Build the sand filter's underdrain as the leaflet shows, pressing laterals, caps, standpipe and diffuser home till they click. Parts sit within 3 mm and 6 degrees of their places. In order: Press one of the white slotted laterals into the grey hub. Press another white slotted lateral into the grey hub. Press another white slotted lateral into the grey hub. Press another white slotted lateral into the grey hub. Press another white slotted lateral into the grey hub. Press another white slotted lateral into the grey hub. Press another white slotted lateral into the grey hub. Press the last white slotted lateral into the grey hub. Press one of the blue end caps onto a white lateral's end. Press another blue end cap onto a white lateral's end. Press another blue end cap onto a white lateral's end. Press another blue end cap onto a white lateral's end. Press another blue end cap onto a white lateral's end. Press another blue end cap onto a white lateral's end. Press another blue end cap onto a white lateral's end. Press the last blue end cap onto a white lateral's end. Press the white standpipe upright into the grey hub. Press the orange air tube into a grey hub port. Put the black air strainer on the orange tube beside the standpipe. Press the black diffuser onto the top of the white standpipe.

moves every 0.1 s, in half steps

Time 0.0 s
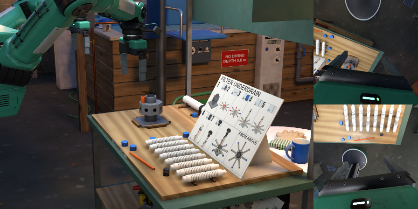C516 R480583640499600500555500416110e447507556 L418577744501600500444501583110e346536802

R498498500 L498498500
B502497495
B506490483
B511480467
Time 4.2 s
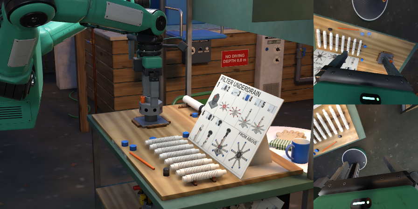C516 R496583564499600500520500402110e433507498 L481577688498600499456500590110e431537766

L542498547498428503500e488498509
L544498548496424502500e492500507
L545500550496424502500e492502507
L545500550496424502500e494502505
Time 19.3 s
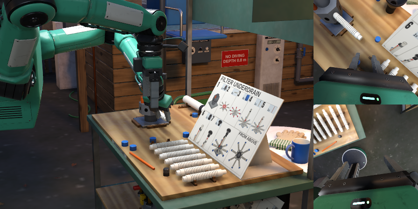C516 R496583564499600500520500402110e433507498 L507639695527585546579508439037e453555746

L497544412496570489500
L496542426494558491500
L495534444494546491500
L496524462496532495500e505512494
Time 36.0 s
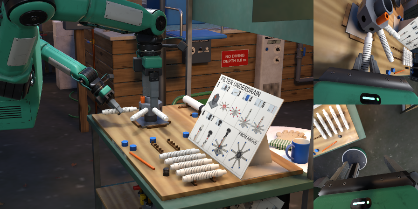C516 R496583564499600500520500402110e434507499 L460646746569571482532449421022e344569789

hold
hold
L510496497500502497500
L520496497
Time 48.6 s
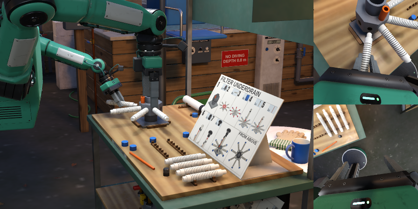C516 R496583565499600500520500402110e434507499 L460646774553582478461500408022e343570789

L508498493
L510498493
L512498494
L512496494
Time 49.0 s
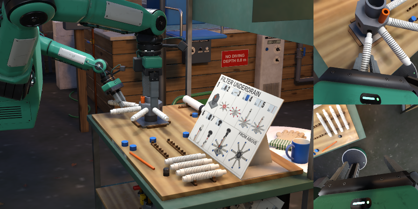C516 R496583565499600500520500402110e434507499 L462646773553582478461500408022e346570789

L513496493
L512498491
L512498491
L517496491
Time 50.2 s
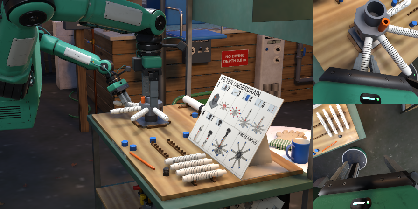C516 R496583565499600500520500402110e434507499 L469646770553582478461500408022e353568791

L490494497
hold
hold
hold
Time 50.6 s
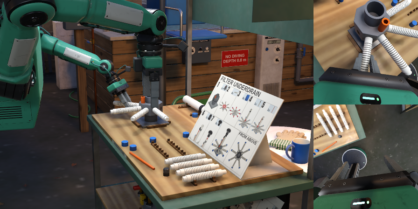C516 R496583564499600500520500402110e433507498 L469646770553582478462500408022e352568791

hold
L501496496
L506496492500502500516
L508496493
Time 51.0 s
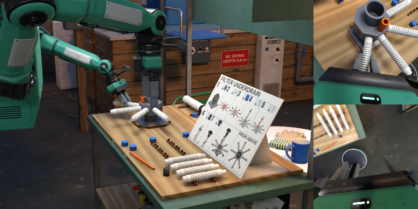C516 R495583565499600500520500402110e433507498 L468646770553582478462500408024e353568791

hold
hold
L496498499
L492490501
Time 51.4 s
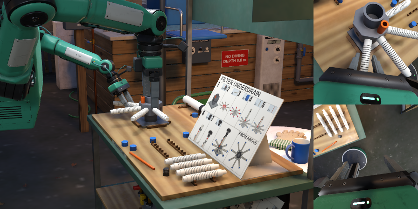C516 R496583564499600500520500402110e433507499 L470646770553582477461500408038e354568791

L486480502
L480464503500498500500
L477452497502496501500
L487446477502492501500
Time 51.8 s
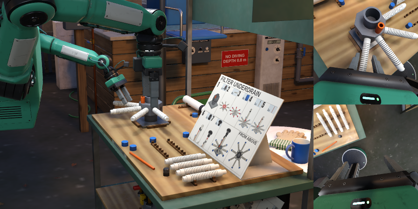C516 R496583565499600500520500402110e433507498 L466639770553582478462500407038e348569790

L501444453503488502500
L515442431504482505500
L523440414502478507500
L532448399502476507500
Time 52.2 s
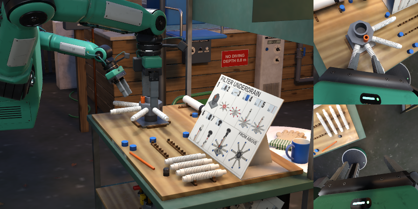C516 R496583564499600500520500402110e434507499 L468627757552584487474501403038e351568790

Re503500502 L538462391502476504500e606466513
L545482386500478503500
L548498388500480503500
L550516388498482503500
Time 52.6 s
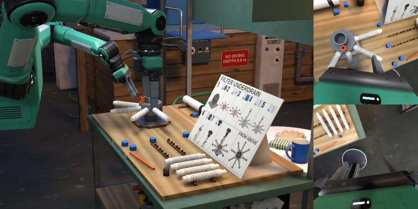C516 R496583564499600500520500402110e434507499 L478623733551586496490501400038e378560792

L553522387497484500500
L552530389497486498500e653488458
L553532392497486498500e651496444
L551530393497484498500e645508432
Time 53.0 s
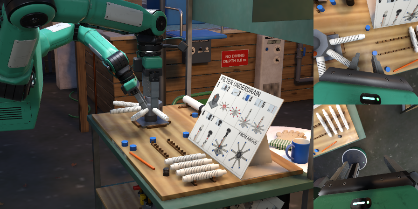C516 R496583564499600500520500402110e433507498 L490630709551586500502499400038e411557783

L548530391500484497500e639520420
L548534391501484496500e631526411
L548530391501484496500e620526403
L548528391501484496500e608528398
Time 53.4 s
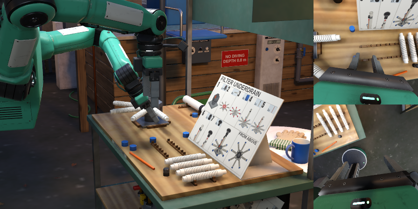C516 R496583564499600500520500402110e433507498 L501637685552585506514499401038e439562764

L545530391501484496500e598534388
Re504496501 L546528390501484496500e586534384
L544532393501484496500e574536380
L542528396501484496500
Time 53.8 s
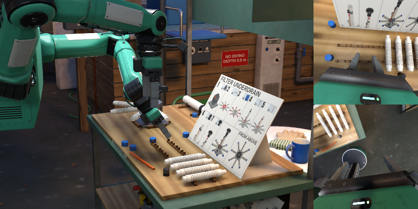C516 R496583564499600500520500402110e433507498 L511644661553584513526499403038e458569739

L538526404504486495500
L532522419502488497500
L524516438501490496500
L516508462500494497500
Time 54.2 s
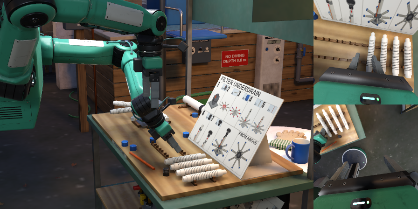C516 R496583564499600500520500402110e433507498 L519649643553582520535500407038e466576717

L509504479
L503502492500498500500
hold
hold
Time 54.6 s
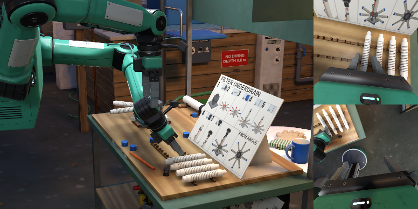C516 R496583564499600500520500402110e433507498 L520650639553582521537500407038e467577713

hold
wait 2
L496498505
hold
L498498503
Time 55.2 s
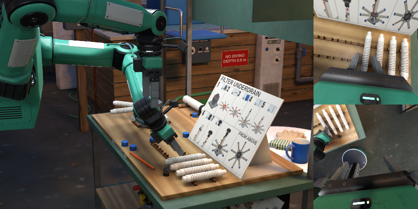C516 R496583564499600500520500402110e433507498 L520650640553582521537500407038e467577714

hold
hold
L502502501
L506510505
L512522507
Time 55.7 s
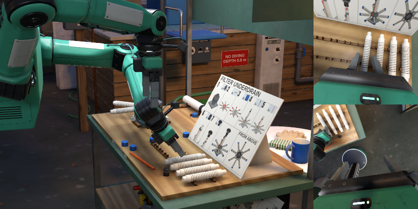C516 R496583564499600500520500402110e433507498 L521652640553582521537500407038e467578714

L518528509e501514488
L521532509e500514490
L518530509
L514524508
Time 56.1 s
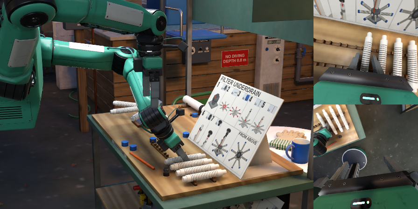C516 R496583564499600500520500402110e433507498 L526659642553582521537500407038e467581712

L508514506
L502504504
hold
L499498502501500498462
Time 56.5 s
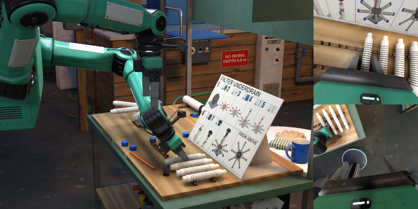C516 R496583564499600500520500402110e433507498 L527660642553582521537500407038e467582712

hold
hold
L496498502
hold
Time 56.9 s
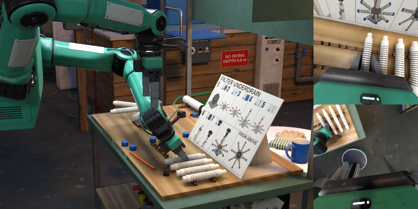C516 R496583564499600500520500402110e433507498 L527660642553582522537500407024e467582712

hold
hold
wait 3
L497488500
L499474502
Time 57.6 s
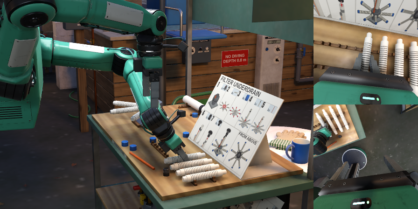C516 R496583564499600500520500402110e433507498 L527659642553582522537500407022e467582712

L496454505497500500500
L496438512
L490428533496504499500
L482428554492508501500
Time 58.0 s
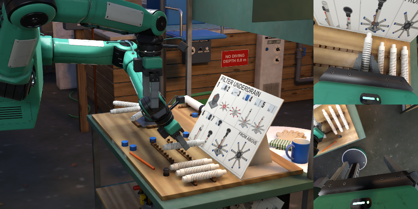C516 R496583564499600500520501402110e433507498 L526648645554582519536499407022e466575718

L476424577489510502500e466448607
Re505500504 L472422592486512502500e452448619
L470420598484512501500e437456623
L469422600486514502500e426460617
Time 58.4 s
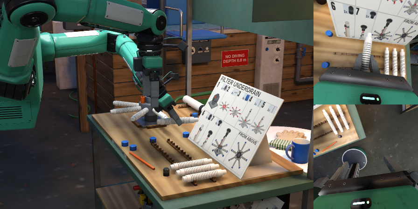C516 R496583564499600500520500402110e433507498 L520629666554584505527488404022e456565743

Re506502502 L467434603488516503500e414470616
L464442606489518504500e405474608
L461452614492522504500
L459466617495524506500
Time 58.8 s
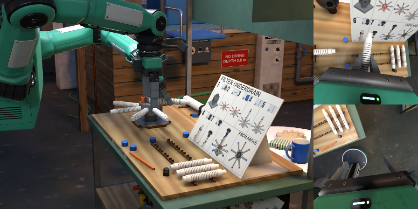C516 R496583564499600500520501402110e433508498 L513618689552585491512482402022e435559768

L457474618498524506500
L456484620498526506500e388500568
L455492622501528506500e388500558
L455498622504530505500
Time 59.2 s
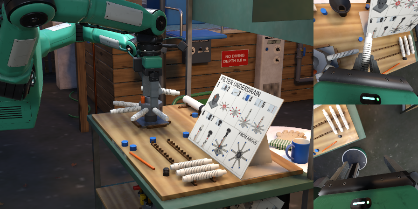C516 R496583564499600500520500402110e433507498 L503615716546587481493482402022e410559784

L453504620505530506500
L453506620505530506500
L455506622506530505500
L455506622506530502500
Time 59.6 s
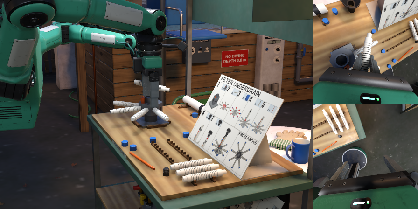C516 R496583564499600500520500402110e433507498 L494616742538589476472486405022e389562790

L453506620506532502500e437508510
L453506620508532503500e451504505
L456508620508532503500e458500503
L456514620507534500500
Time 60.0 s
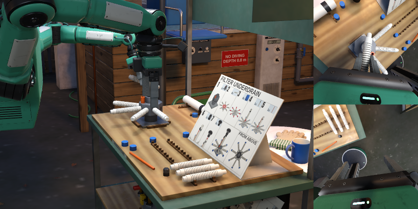C516 R496583564499600500520500402110e433507498 L485619769530591472451489414022e376564792

L460524615506540495500
L462542609503546492500
L471564591498554486500
L483582568492558481500
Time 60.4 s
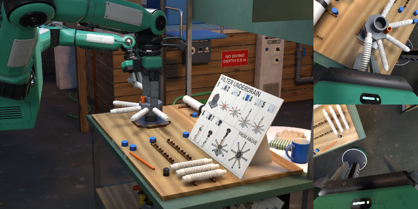C516 R495583565499600500520500402110e433507498 L478630791525589461423495437022e373566792

L495582536490550480500
L502572511489540484500
L502550497491528488500
L502530494493516492500
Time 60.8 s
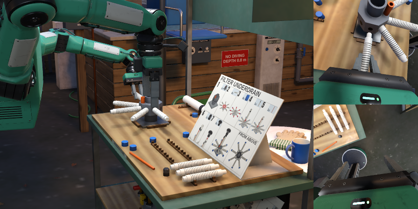C516 R496583565499600500520500402110e433507498 L479644794522583448409500460022e382572791

L501514496498508496500
L499506494498504499500
L499500494
L499498494
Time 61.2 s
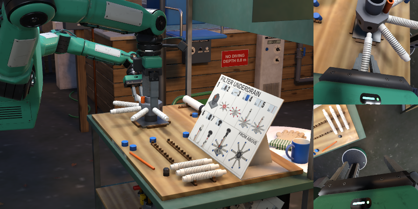C516 R496583565499600500520500402110e433507498 L479646793522582447408500462022e383573791

L499498494
L501498496
hold
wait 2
L497496498
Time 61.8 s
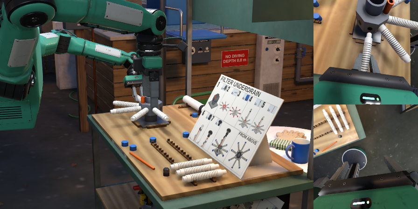C516 R496583565499600500520500402110e433507498 L479646793522582447408500462022e384573791

L498496496
L503496490
L508498483
L507498480
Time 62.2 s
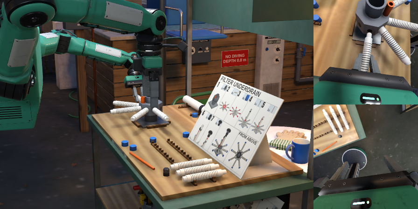C516 R496583565499600500520500402110e433507498 L480646791522582447408500462022e384573791

L506498482
L505496484e508494499
L505496484
L506496479
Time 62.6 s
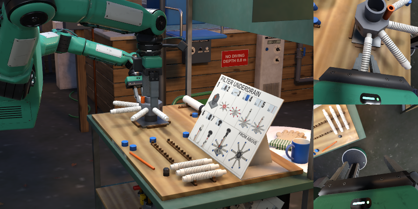C516 R496583565499600500520500402110e433507498 L482646788522582447407500462022e385572791

L508498473
L509500472
L508504473
L508504473
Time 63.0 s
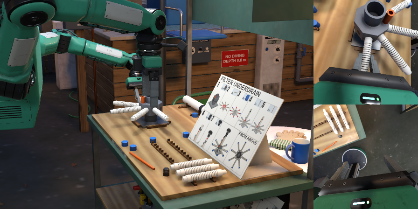C516 R495583565499600500520500402110e434507498 L483646785522582447408500461022e385572791

hold
L503500487500502500500
L497496498
L495496504
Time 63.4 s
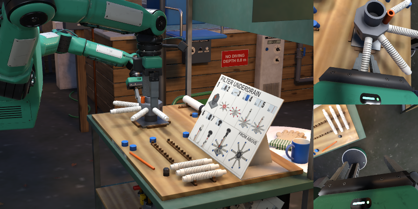C516 R496583565499600500520500402110e433507498 L483646785522582447408500462022e385573791

L495496506
hold
L496496505
hold
hold
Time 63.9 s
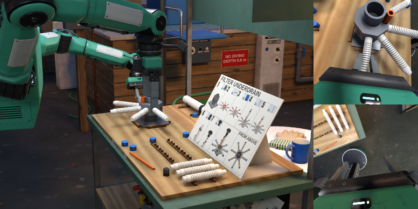C516 R496583564499600500520500402110e433507498 L483646785522582447407500462022e385573791

L498496496
L500498490500500500516
hold
hold
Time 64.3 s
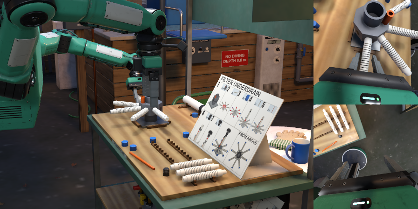C516 R495583565499600500520500402110e433507498 L483647784522582447408500462038e385573791

L500496497
hold
L498490503
L493480510
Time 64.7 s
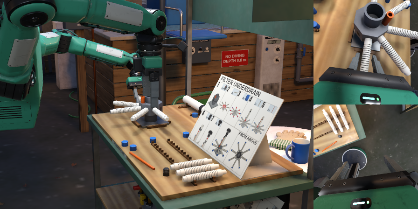C516 R496583565499600500520500402110e433507498 L483645785522582447407500462038e385573791

L486462515
L482448514
L475436496
L469428474
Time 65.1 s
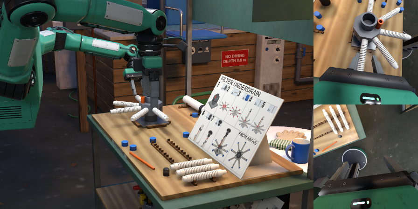C516 R496583565499600500520500402110e433507498 L479634785522582447407500462038e380570792

L464422455
L461422445
L459420441
L459420441
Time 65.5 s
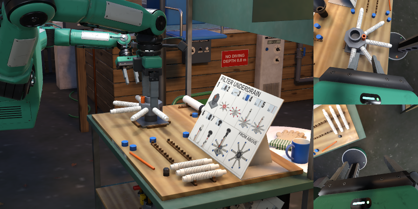C516 R495583564499600500520500402110e433507498 L470617774522582447408500462038e367567792

L461420442
L464422445
L468432450
L473446459
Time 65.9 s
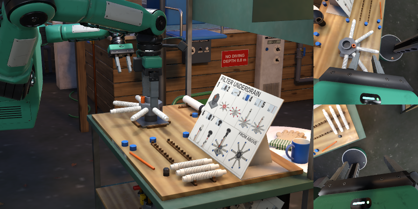C516 R496583564499600500520500402110e434507498 L463602763522582447408500462038e359566792

L481462473
L488476483
L493488490
hold
